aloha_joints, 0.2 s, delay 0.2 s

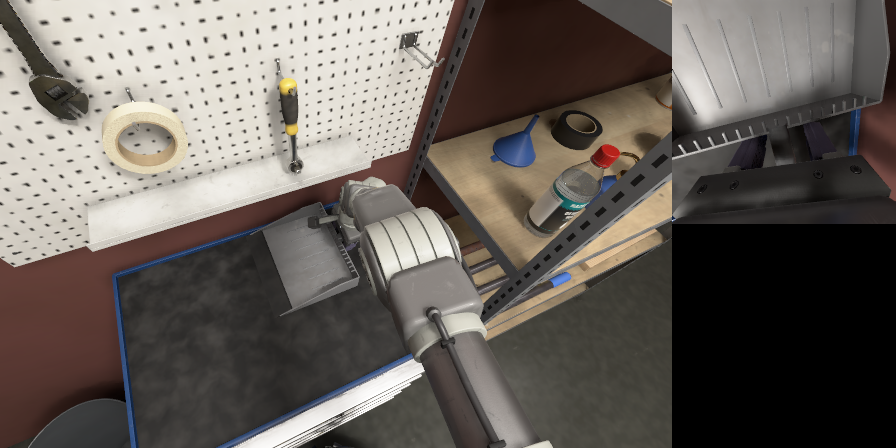R joints -37 89 -13 49 27 33 61, 591 355 985, 15 15 -98, 69 69 21, 51. Torso joints 471. Camera 116 238 1766, 54 16 -83, 35 -93 5
[-0.641, 1.561, -0.219, 0.852, 0.466, 0.568, 1.071, 0.55, 0.471]

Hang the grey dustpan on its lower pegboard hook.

[-0.641, 1.564, -0.219, 0.847, 0.467, 0.568, 1.073, 0.12, 0.471]
